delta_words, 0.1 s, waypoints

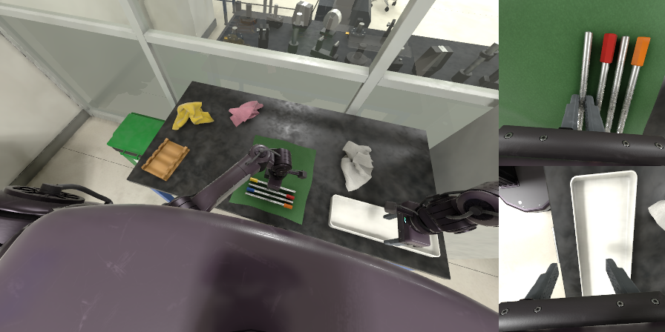R 443 624 101, 0 100 0, 29 0 96, 71. L 102 743 300, 0 100 0, -31 0 -95, 9. Base. Head 15 62. Camera 1558, 0 88 47, 100 0 0

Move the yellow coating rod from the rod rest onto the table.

R right 0 cw 1 L up 1 ccw 1 open 5 B500500500 E500498
